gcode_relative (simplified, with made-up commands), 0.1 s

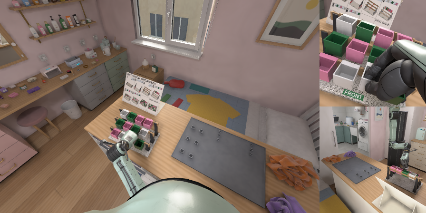R 420 387 141, 11 33 -94, 99 -16 6, 0, tips 19 47 148, 30 63 150, 8 64 150, -13 51 67. Base. Camera 105 28 933, 64 24 -73, 35 -94 0

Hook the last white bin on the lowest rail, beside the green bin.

G91 G1 X0.0 Y0.3 Z-2.5
